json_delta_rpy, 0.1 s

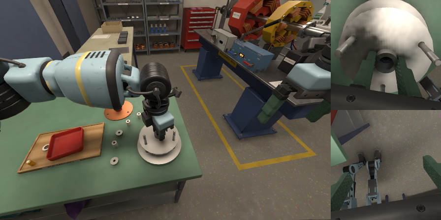R 376 -300 232, -1 0 -100, 0 -100 0, 110. L 443 13 83, 0 -1 -100, -87 -49 1, 31. Base. Camera 189 -3 449, 71 -2 -70, -3 -100 0

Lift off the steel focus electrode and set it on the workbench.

{"left": {"grip": 0.00}}
